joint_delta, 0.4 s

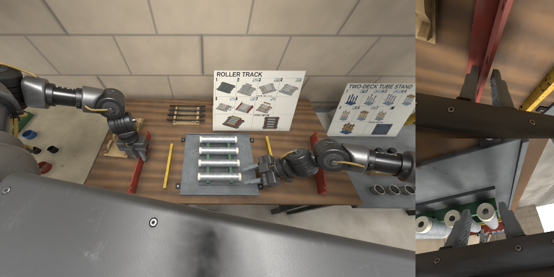R joints 67 48 -106 122 -31 -3 49, 343 -112 64, -11 70 -71, -99 -17 0, 44. L joints 88 55 -122 117 -64 -4 -22, 351 371 42, -20 -3 -98, 16 -99 0, 21. Torso joints 820. Base. Head 10 57. Camera 119 12 663, 53 10 -84, 18 -98 0

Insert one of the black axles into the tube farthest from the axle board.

R500501500501500500500500 L521510506521481511513500 B500500500
